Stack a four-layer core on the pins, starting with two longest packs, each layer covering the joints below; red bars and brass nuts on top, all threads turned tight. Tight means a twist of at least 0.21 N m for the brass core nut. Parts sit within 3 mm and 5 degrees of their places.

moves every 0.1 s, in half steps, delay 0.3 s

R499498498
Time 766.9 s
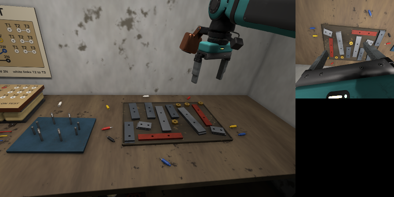C529 R557549380500600500410500457110

hold
R495498498 B500500498
R492498495500498500500 B500500497
R487498494 B500500495
R482498492500496500500 B500500493
R478498491500496500500 B500500491
R473498491500494500500 B500500489
R469498490500494500500 B500500488
R464498488500494500500 B500500486
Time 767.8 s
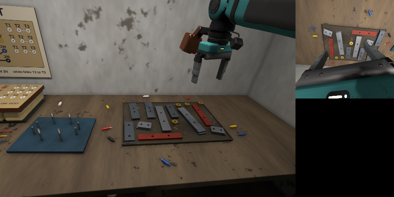C529 R558549380500600499409500458110

R459498487500492500500 B500500485
R456496484500492500500 B500500483
R451496484501490502500 B500500482
R449498482501490502500 B500500481
R444498482501490502500 B500500480
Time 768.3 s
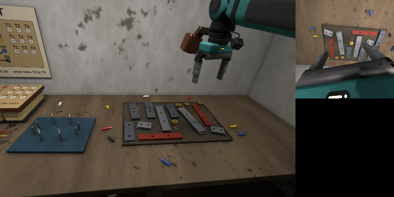C529 R558549380500600499409500458110

R442498481500490500500 B500500478
R437498480500490500500 B500500477
R436498481500488500500 B500500476
R433498480500488500500 B500500476
R432498478500486500500 B500500475
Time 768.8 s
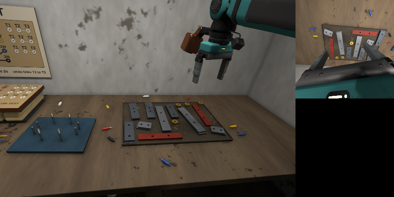C529 R558549380500600500409499458110

R430498477500486500500 B500500474
R428498477501486502500 B500500473
R428498477501486502500 B500500473
R428498477501486502500 B500500474
R427498475500486500500 B500500474
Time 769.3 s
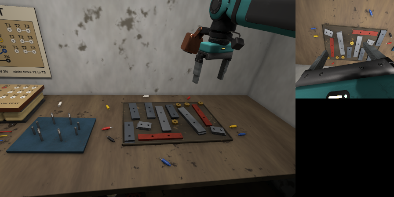C529 R559549380500600500409500458110

R425496476500488500500 B500500473
R425496476500488500500 B500500473
R426498478500488500500 B500500473
R428498477501486502500 B500500474
R430498479501486502500 B500500474
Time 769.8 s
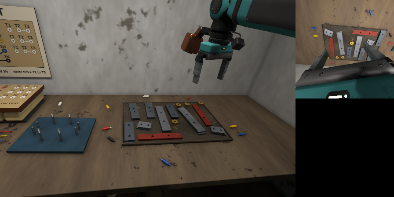C529 R559549380500600500409500458110

R432498478501486502500 B500500475
R435498479498488501500 B500500476
R435498479498488501500 B500500477
R437498480498488501500 B500500477
R440498481500488500500 B500500478
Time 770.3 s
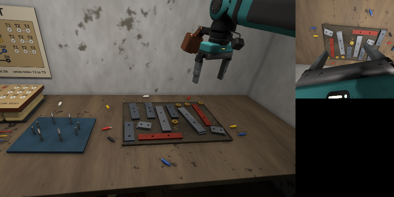C529 R558549380500600500409500458110

R444496480501490502500 B500500479
R447496483501490502500 B500500481
R451496484501490502500 B500500482
R454498485500492500500 B500500484
R458498485500492500500 B500500485
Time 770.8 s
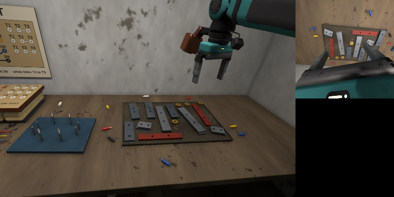C529 R558549380500600499409500458110

R463498486500494500500 B500500487
R468498488500494500500 B500500488
R471498489500494500500 B500500490
R476498492 B500500491
R480498492 B500500493
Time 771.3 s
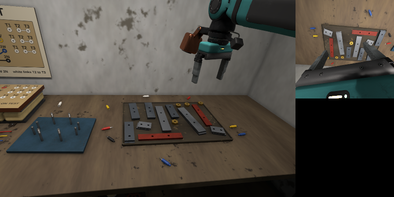C529 R558549380500600500409500458110

R487496494501498502500 B500500495
R492496495
hold
hold
hold
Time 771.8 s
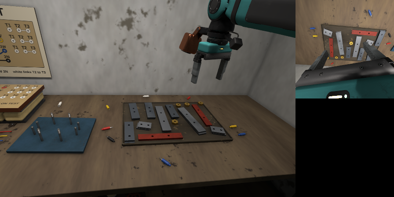C529 R557549380500600499409500458110

hold
R503506501500500500460
R503518508500502500460
R504544522500504500460
R507570536
R508596550500506500500
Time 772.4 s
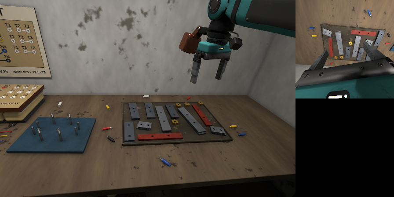C529 R557549380499600500410499457110

R509614560502508499460
R509626567502510499480
R510630569502510499500
R510632569502508499500
R509630567500508500500
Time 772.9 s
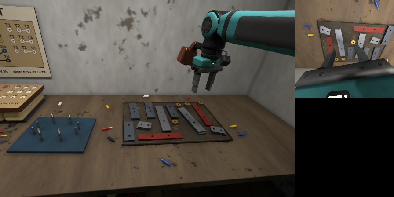C529 R558565389500600500408499461056

R508624557500508500500
R508610546
R507584530502504499500
R504556516
R502530506
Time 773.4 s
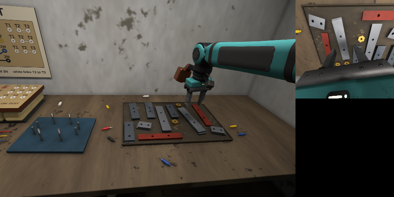C529 R559591402500600499406500467056

hold
hold
hold
hold
hold
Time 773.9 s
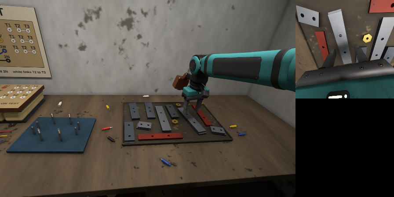C529 R559601405500600500405500468056

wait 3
R503494497
hold
hold
R503496497
hold
hold
R506506500
R510516503500502500500
R511538502
R511552502
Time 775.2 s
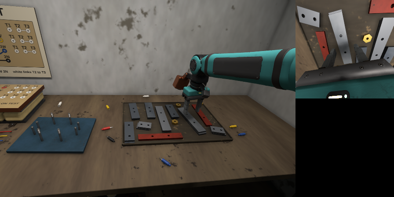C529 R560601405500600500405500468056

R506552500
R504540499
R501522497
hold
hold
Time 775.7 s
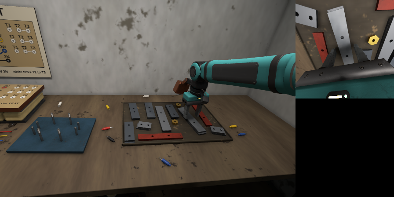C529 R561609405500600500405500469056

R502498499501500502460
R502498499501500502460
R502498499501500502460
R501498497500500500490
R501496497500500500490
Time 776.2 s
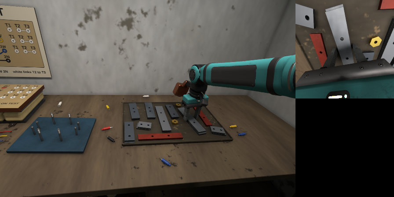C529 R561611405500600500405500469040

R501486497500500500490
R501472497
R499440498
R492408496500498500500
R468384493501492502500
R440380488501484502500
R405402484501476502500
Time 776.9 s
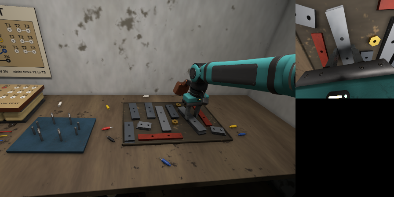C529 R561608405500600500405500469040

R378432481501468502500
R360464479501464502500
R353482475501462504500
R350490474501462504500
R350494474501462504500
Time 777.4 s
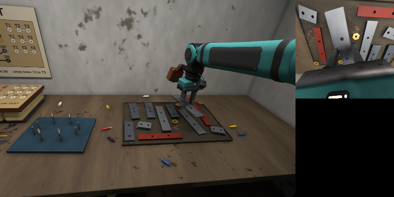C529 R549589403499600500409500459040

R348496475501462504500
R348496475499462504500
R348496475499460504500
R348496475499460504500
R348496475501460504500
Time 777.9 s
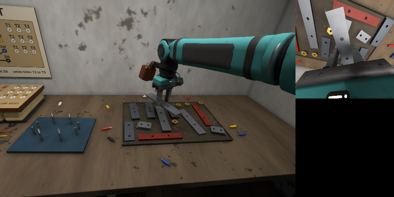C529 R520587399498600501423499437040

R348496475501462504500
R348496475499462504500
R348496475499462503500
R348496475499460503500
R348496475499460503500
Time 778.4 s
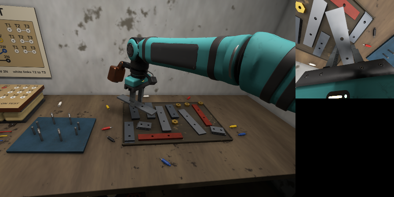C529 R490588394496600500442498418040

R350494474499460504500
R350494474499462504500
R350496474499462504500
R348496475499462503500
R350496474499462503500
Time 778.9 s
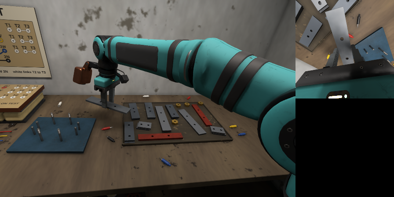C529 R461588390495600498466496406040

R351496476499462503500
R366502477499466503500
R384508479499470503500
R417514483499478503500
R452516490
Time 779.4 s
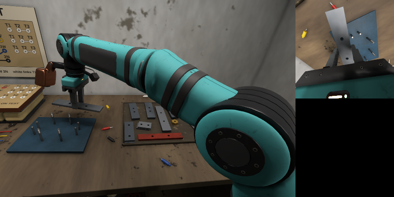C529 R431588385494600496491495401040

R479510495
hold
R499498498
hold
hold
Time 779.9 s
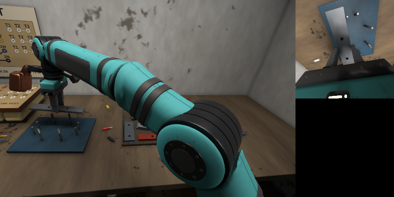C529 R415591382494600494506494400040

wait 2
R505500502500498500500
R507506506
R507510506
R505512502
R504516499
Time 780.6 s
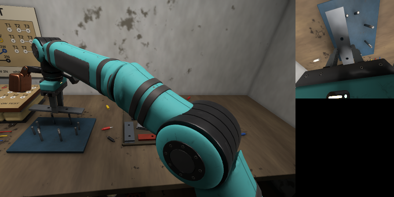C529 R415592382494600494506494400040

R503522497
R502524499
R503524501
R504524501
R504528499
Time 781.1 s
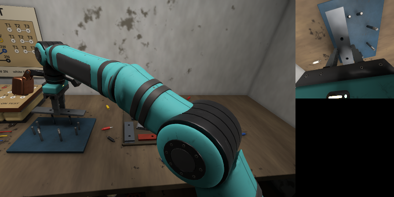C529 R415595383494600494507494400040

R502542499506500493500
R499556498511500490500
R499556498512500487500
R499544498
R501522497
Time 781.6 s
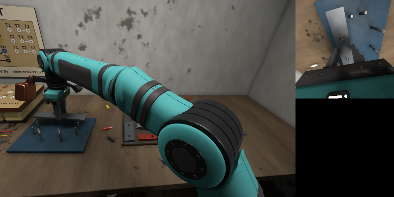C529 R415602383494600494506495400040

hold
hold
R501496497501500497500
hold
hold
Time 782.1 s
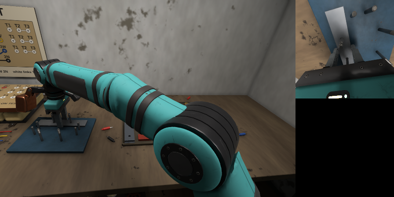C529 R415611383499600499506500400040

hold
R502498499500500500516
hold
hold
R501498497
